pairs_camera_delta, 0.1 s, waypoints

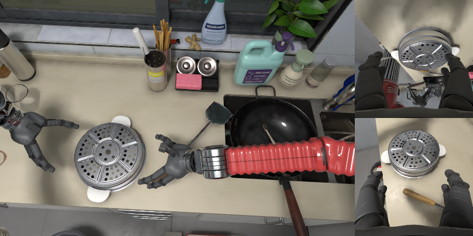R -69 132 739, -68 12 72, 30 -85 43, 126, tips 18 -75 147, 18 74 147, -18 73 147, -18 -74 147. L -368 88 751, 45 53 72, 30 -85 43, 126, tips 18 74 147, 18 -74 147, -18 -74 147, -18 74 147. Camera 1661, 2 -45 -89

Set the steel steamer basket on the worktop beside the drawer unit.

done
